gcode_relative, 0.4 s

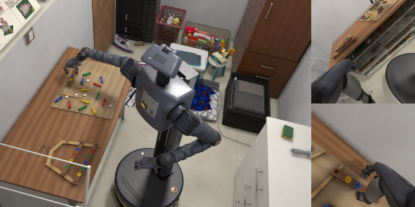R 165 -786 51, 5 2 -100, 71 -71 1, 44, tips 15 17 125, 24 76 125, 6 76 125, -10 40 66, -22 39 59. L 199 137 35, 0 0 -100, -50 86 0, 96, tips 15 12 123, 21 -106 124, 4 -106 125, -13 -107 122, -28 -104 102. Base. Camera 870 747 1622, -49 -46 -74, -77 63 11

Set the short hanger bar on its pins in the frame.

T1 G91 G1 X-1.5 Y1.2 Z-19.8 A0.1 B0.4 C0.0 S29.7
T1 M100 (thumb) 0.0 9.7 0.0
T1 M100 (index) 0.0 -7.7 0.0
T1 M100 (middle) 0.0 -8.6 0.1
